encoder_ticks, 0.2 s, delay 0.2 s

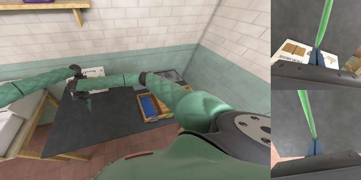R joints 66 7 -86 90 65 -89 79, 687 221 208, 1 1 -100, 4 -100 -1, 3. L joints 77 37 -95 80 -99 76 47, 895 230 207, 0 0 -100, -4 100 0, 3. Torso joints 928. Base. Head -20 48. Camera 143 -22 865, 62 -23 -75, -34 -94 1
2796,2130,1067,3068,2787,1030,2948,3,2923,2470,972,2962,918,2908,2587,3,928,0,0,2048,1820,2594

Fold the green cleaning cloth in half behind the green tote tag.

2799,2235,1060,3205,2803,1020,2899,4,2926,2460,973,3037,904,2931,2755,6,928,0,0,2048,1819,2593
